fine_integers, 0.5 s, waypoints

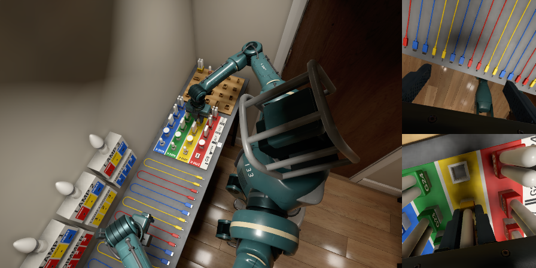R 384 -273 53, 0 1 -100, -99 11 0, 19. L 394 313 233, 0 0 -100, 0 -100 0, 110. Base. Camera 169 322 1045, 16 -46 -87, -96 -27 -4
38431,-27291,5312,-20920,23337,30,1867,39441,31342,23343,-31415,-2,4,11000,0,0,0

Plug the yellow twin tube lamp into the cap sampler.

38465,-27288,5552,-20972,23392,-44,2967,39415,31364,23371,-31416,0,-3,11000,-19,6,-1
